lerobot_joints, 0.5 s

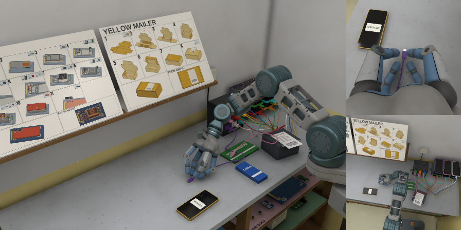R joints 62 34 58 86 -55 34 63, 344 -539 28, 70 11 -71, -37 -78 -50, 32, tips 0 -26 157, 26 0 157, 0 25 157, -25 0 157. Torso joints 578. Base. Camera 1098 218 854, -57 -67 -47, -76 66 -1
{"j1.pos": 61.7, "j2.pos": 33.5, "j3.pos": 58.0, "j4.pos": 86.3, "j5.pos": -55.5, "j6.pos": 33.8, "j7.pos": 63.4, "grip.pos": 20, "thumb_x.pos": 0.0, "thumb_y.pos": -25.9, "thumb_z.pos": 157.2, "index_x.pos": 25.7, "index_y.pos": 0.0, "index_z.pos": 157.0, "middle_x.pos": 0.0, "middle_y.pos": 25.2, "middle_z.pos": 156.8, "ring_x.pos": -25.2, "ring_y.pos": 0.0, "ring_z.pos": 156.6, "t1.pos": 578.1, "forward.pos": 0.0, "left.pos": 0.0, "turn_left.pos": 0.0}

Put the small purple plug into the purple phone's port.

{"j1.pos": 61.4, "j2.pos": 34.0, "j3.pos": 57.2, "j4.pos": 87.2, "j5.pos": -55.3, "j6.pos": 33.6, "j7.pos": 63.5, "grip.pos": 21, "thumb_x.pos": 0.0, "thumb_y.pos": -26.0, "thumb_z.pos": 157.2, "index_x.pos": 25.8, "index_y.pos": 0.0, "index_z.pos": 156.9, "middle_x.pos": 0.0, "middle_y.pos": 26.3, "middle_z.pos": 157.8, "ring_x.pos": -29.9, "ring_y.pos": 0.0, "ring_z.pos": 158.9, "t1.pos": 578.1, "forward.pos": 0.0, "left.pos": 0.0, "turn_left.pos": 0.0}
